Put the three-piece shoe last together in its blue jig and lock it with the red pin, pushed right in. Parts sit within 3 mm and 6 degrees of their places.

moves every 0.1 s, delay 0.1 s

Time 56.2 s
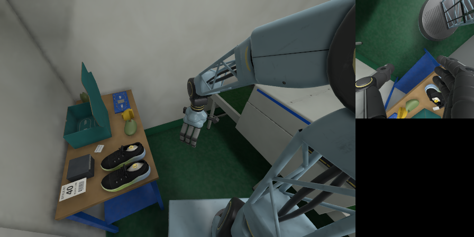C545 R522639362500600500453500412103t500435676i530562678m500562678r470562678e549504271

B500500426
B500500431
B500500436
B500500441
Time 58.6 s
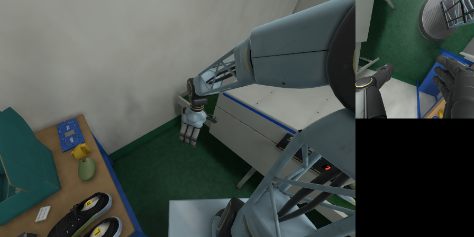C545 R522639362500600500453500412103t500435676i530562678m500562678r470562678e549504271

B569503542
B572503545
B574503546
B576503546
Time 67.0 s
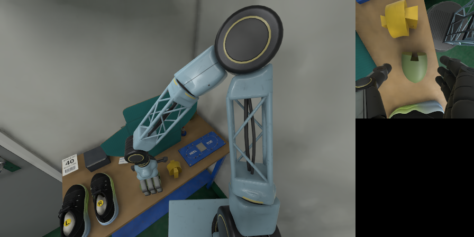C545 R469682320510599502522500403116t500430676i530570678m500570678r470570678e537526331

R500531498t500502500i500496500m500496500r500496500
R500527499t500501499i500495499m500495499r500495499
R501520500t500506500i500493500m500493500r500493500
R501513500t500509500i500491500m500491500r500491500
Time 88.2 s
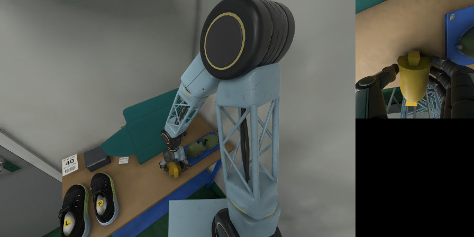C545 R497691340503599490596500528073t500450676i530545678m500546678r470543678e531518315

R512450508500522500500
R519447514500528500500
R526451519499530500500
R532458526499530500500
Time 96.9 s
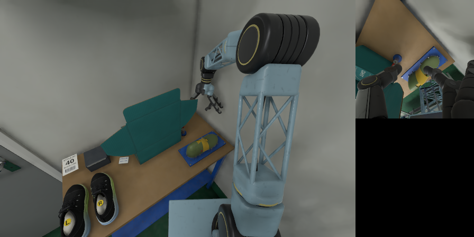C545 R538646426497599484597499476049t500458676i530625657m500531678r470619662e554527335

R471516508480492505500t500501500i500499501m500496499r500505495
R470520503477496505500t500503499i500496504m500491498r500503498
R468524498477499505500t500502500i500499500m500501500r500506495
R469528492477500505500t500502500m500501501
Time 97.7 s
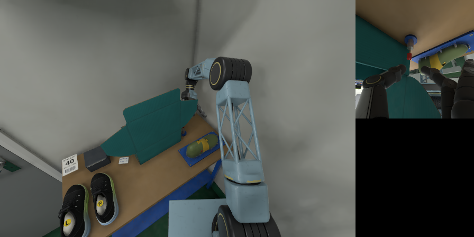C545 R515666420489574434599500483038t500466675i530622659m500528677r470624658e548561367

R488517489493500501500m500502501
R493509494
hold
hold
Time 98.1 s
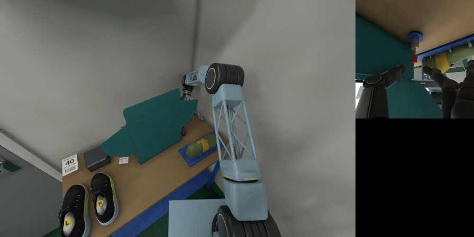C545 R511670417489570429599499483040t500467675i530624657m500530678r470625657e546565369

hold
R500505497500500501500m500499500
R500508493500500502500t500501500m500496499
R499512492t500508498i500496504m500487496r500497503
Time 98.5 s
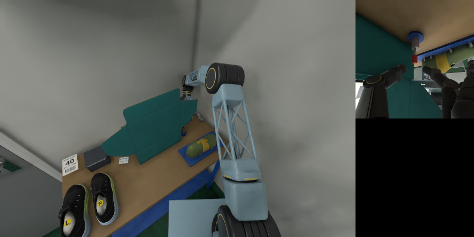C545 R511672416488570429599501483039t500467675i530624657m500529678r470625657e547565369

R499513492t500502500i500501500m500498500r500500499
R498514493t500503501m500498501r500500499
R499512494t500504501m500500502
R500508496t500508501m500494501e503502501
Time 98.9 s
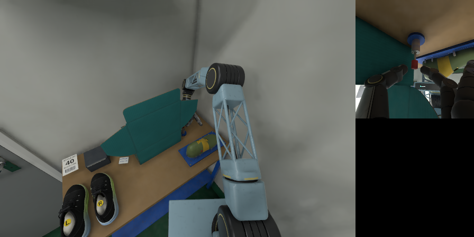C545 R511677413487569429599501483030t500471676i530624658m500524678r470624657e546566369

R500505498t500510500i500501499m500491500r500501500
Rt500511500m500495500
Rt500505500m500495500
Rm500496499
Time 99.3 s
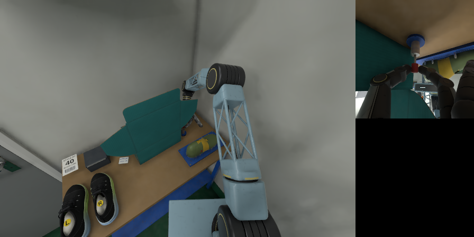C545 R511678413487569429599501483014t500481676i530623659m500519679r470625657e547566370

Rt500507496i500499501m500484493r500497503
Rt500515493i500495504m500474487r500493506
Rt500517492i500491507m500472487r500491507
Rt500518492i500491507m500472487r500492507
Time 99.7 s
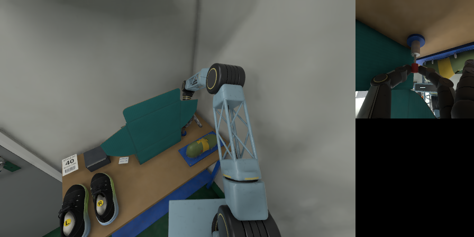C545 R511678413487570429599501483011t500481675i530618663m500516677r470619662e547566370

Ri500492506r500492506
R500499500i500492505m500472486r500492506
R500493500i500492505r500492505
R500486500i500493505r500493505
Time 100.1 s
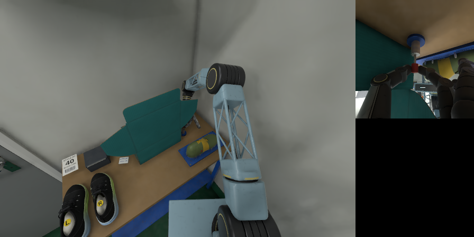C545 R511678413487569429599501483010t500482675i530609669m500515677r470611668e547566370

R500480500i500492504r500494503
R500479500i500496502r500496502
R500480500i500500499r500499500
R500482500i500497501r500496502
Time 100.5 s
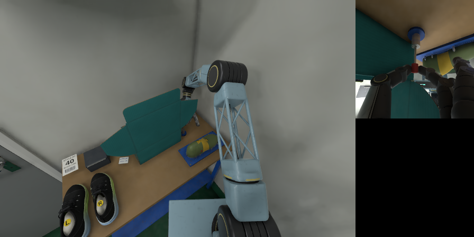C545 R511670413487570429599501483010t500482675i530601674m500515677r470603673e547562367

R501483504500496500500
R504480509501491500500i500494503r500495503
R509468518506484500500i500495502r500496502
R515455525512479500500
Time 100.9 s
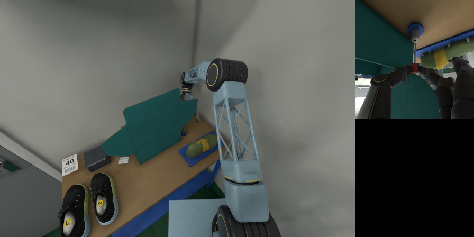C545 R513660416496572431600501495010t500482675i530597676m500515677r470599675e545559365

R518445524518478500500e498466475
R519443518521479501500e507454464
R519443511522481503500e515448456
R518446505521483505500e517449451
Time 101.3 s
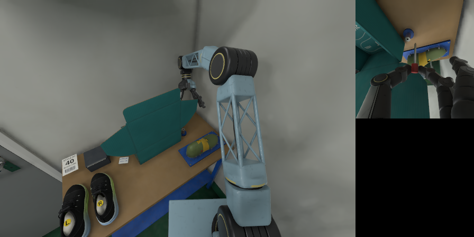C545 R520639425511588454597501524010t500482675i530594676m500515677r470597676e547543352

R516451500520484506500e516452447
R515454495519485507500
R514455491518486507500
R513458486517487508500
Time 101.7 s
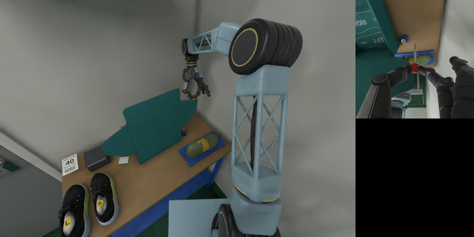C545 R526622425509597478590501543010t500482675i530594676m500515677r470597676e552528336

R513461483516487508500
R513464480515487509500
R512467477514488510500
R511471473514488511500
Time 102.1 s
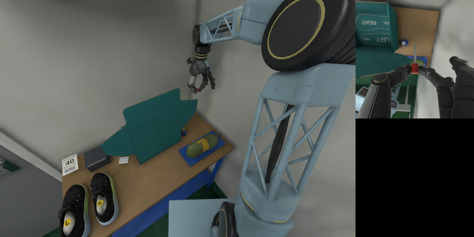C545 R531605417497600504579500561010t500482675i530594676m500515677r470597676e558511304

R511474470514488512500
R511480465513488512500
R511486462512487513500
R510496459511487513500
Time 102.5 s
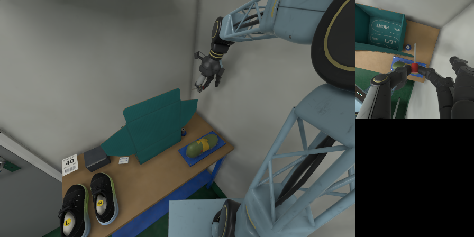C545 R535597404479596520567499574010t500482675i530594676m500515677r470597676e555504277

R510507458511488513500
R510522459509490512500
R509534462506493510500
R507544469
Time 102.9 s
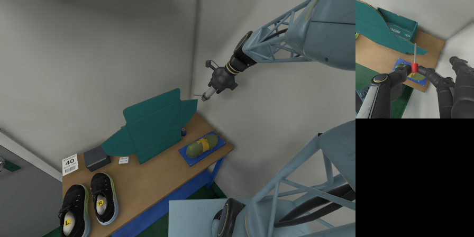C545 R539604388460587529557499582010t500482675i530594676m500515677r470597676e549503261

R505548475500499502500
R504543483
R503533490
R502519495
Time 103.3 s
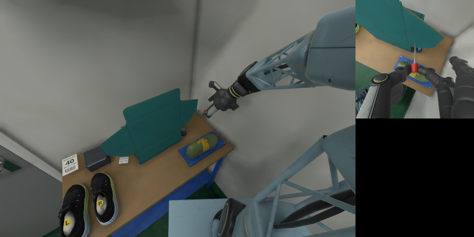C545 R541621380458586528556500583010t500482675i530594676m500515677r470597676e550503262

hold
hold
hold
hold
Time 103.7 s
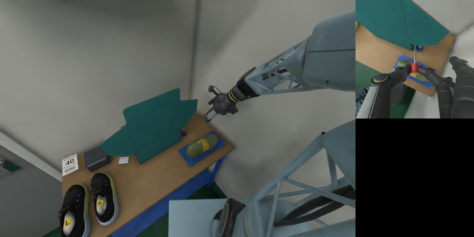C545 R541623379458586528556500583010t500482675i530594676m500515677r470597676e550503263

B496500495
B487500484
B476501469
R502499498 B466501455
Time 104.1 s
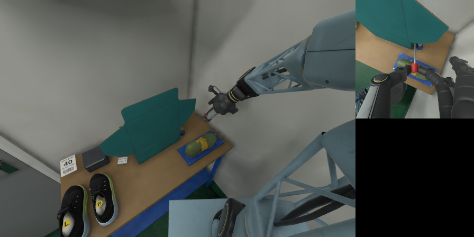C545 R541623379459587528556500583010t500482675i530594676m500515677r470597676e550503263

B457502444
B450503435
R501499499 B445504428
B443504426
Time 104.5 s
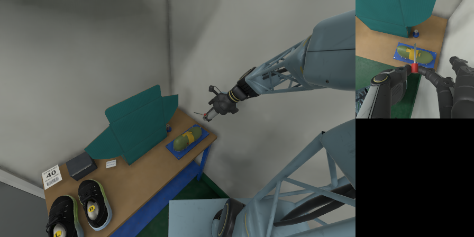C545 R541623379458587528556500583010t500482675i530594676m500515677r470597676e550503263

B444504428
B446504431
B451503437
B458502447
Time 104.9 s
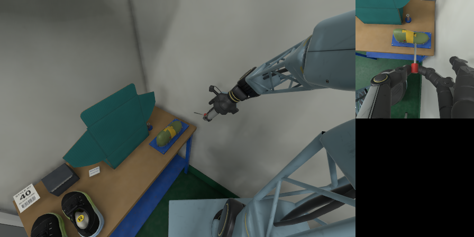C545 R541623380458586528556500583010t500482675i530594676m500515677r470597676e550503266

B467502458
R499501501 B477501470
B488501485
R498501501
